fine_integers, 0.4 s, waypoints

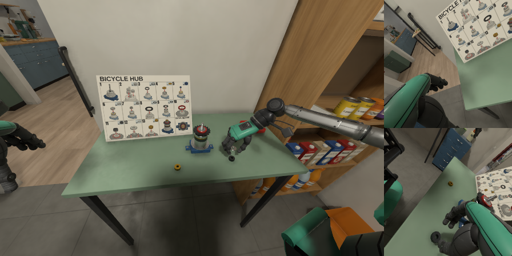R 396 -370 57, 1 0 -100, 33 95 0, 30, tips 15 24 124, 24 69 125, 6 70 125, -10 40 66, -21 39 59. L 450 212 195, 0 0 -100, -100 0 0, 96, tips 15 12 123, 21 -106 124, 4 -106 125, -13 -107 122, -28 -104 102. Base. Camera 143 -38 447, 71 -36 -61, -41 -91 6
39630,-36970,5733,5169,30935,19,3039,1514,2389,12427,2386,6889,12537,594,6966,12500,-1006,3989,6576,-2136,3875,5920,45043,21237,19460,-22200,22192,61,9600,1505,1199,12308,2109,-10568,12423,399,-10621,12529,-1255,-10690,12154,-2814,-10438,10221,0,0,0

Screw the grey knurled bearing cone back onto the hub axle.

39548,-37152,4133,5087,30949,-45,3198,1511,2338,12469,2387,6991,12588,572,7037,12550,-1005,3986,6658,-2139,3874,6005,45088,21282,19448,-22217,22214,3,9600,1504,1198,12309,2111,-10566,12424,399,-10619,12530,-1255,-10691,12154,-2813,-10437,10222,4,5,8
